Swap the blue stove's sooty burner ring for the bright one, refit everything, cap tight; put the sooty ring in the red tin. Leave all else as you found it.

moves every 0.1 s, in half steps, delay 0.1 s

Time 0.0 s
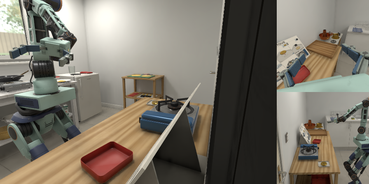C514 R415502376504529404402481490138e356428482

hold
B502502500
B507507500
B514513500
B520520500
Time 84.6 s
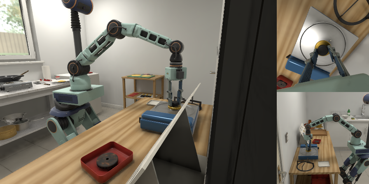C514 R547562446500600501597500522041e470465478

R500500500499604498500
R500500500499602498500
R500500500499604498500
R500500500499606498500
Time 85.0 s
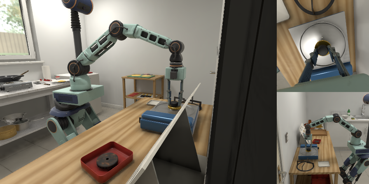C514 R547562446500600500585500447041e471465483

R500500500499604498500
R500500500499606498500
R500500500499606498500
R500500500499600498500
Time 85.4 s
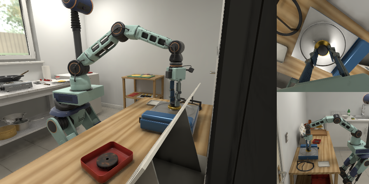C514 R547562446500600500521500402041e473467487

R500500500499584498500
R500500500499564498500
R500500500500536500500
hold
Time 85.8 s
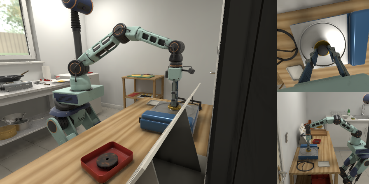C514 R547562446500600500459500409041e475468491

hold
R500500500500500500513
hold
hold
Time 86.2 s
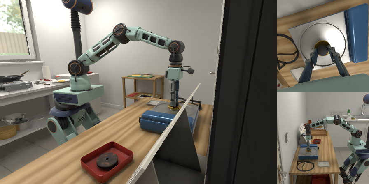C514 R547562446500600500454500411042e475468491

hold
R500500500500498500500
R500500500500472500500
R500500500500430500500
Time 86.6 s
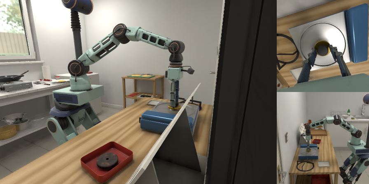C514 R547562446500600500455500411055e475468491

R499500498500402500500
R499500498500394500500
R500500500500394500500
R501498502500394500500
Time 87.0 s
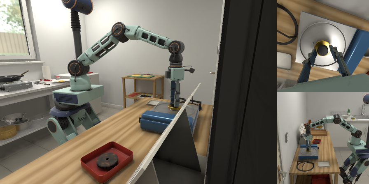C514 R547562446500600500518500402055e474467487

R500500500500394500500
R502500499500394500500
R500500500500394500500
R500498500500394500500
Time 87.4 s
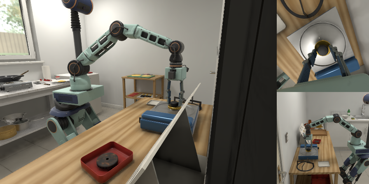C514 R547562446500600500583500444055e472465483

R500500500500394500500
R500500500500394500500
R500500500498394501500
R500500500498396501500
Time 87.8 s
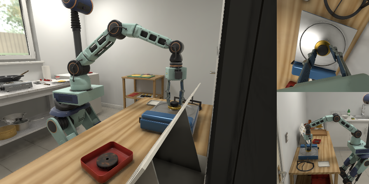C514 R547562446500600501598500521055e470465478

R500500500500394500500
R499500498501394502500
R500500500501394502500
R501502502500396500500
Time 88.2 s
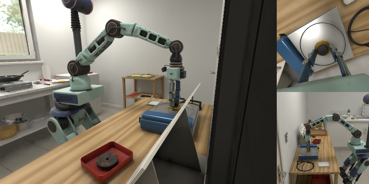C514 R547562446500600500553500585055e468465473

R498500501500396500500e490500472
R497498499500394500500
R499500498500394500500
R500502500498394501500
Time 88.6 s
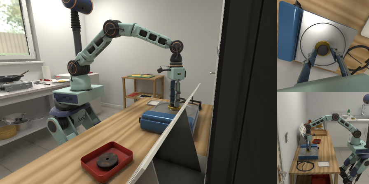C514 R547562446500600500477500597055e466465468

R501500502498394501500
R501500502500396500500
R500500500500394500500
R500500500500394500500
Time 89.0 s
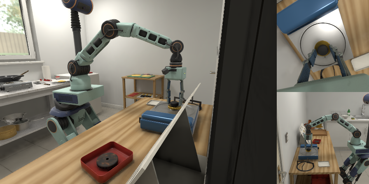C514 R547562446500600500414500551055e464466463

R500500500498394501500
R500500500498394501500
R500500500500394500500
R499500498501394502500
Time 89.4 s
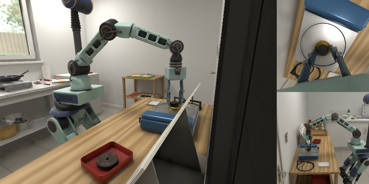C514 R547562446500600499404500473055e463467459

R500502500498394501500
R500500500498394501500
R500500500500414500500
R500500500500442500500
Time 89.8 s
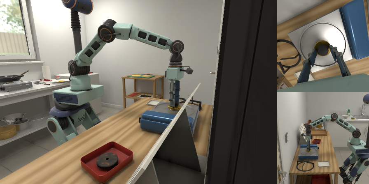C514 R546562446500600499452499412055e462470454

R500500500500468500500
hold
R500500500500498500500
R500500500500500500460
